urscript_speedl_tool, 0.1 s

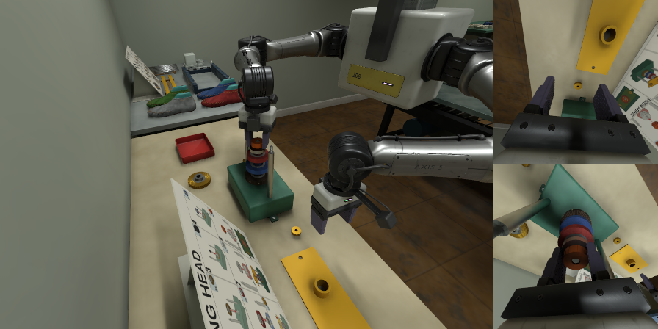R 20 359 596, 0 100 0, 95 0 -32, 37. L 179 428 356, 0 100 -1, -92 0 -39, 66. Base. Camera 572, -2 60 80, 100 4 0

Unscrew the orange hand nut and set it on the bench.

speedl(in_tool([0.000, 0.000, 0.000, 0.00, 0.00, -2.20]), a=5) # right
rq_move(252) # right
speedl(in_tool([-0.089, -0.048, -0.088, -0.07, 0.37, 1.50]), a=5) # left
rq_move(77) # left
set_base([0.000, 0.000, 0.00])
